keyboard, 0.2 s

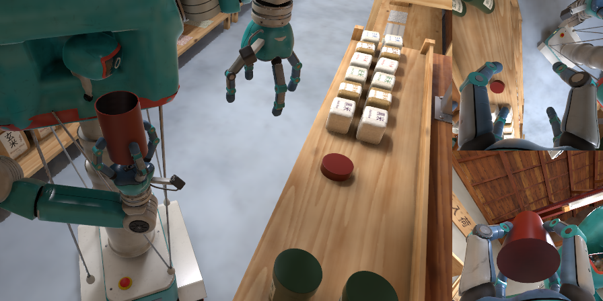R -165 376 438, 0 -100 1, -63 1 77, 60, tips 0 -39 123, 40 0 123, 0 35 122, -34 0 122. L 73 329 513, 0 100 0, -94 0 -34, 104, tips 0 58 123, 58 0 123, 0 -58 123, -58 0 123. Camera 599, 2 68 73, 100 -3 0

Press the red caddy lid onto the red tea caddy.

R> x15 L> d32 f29 w11
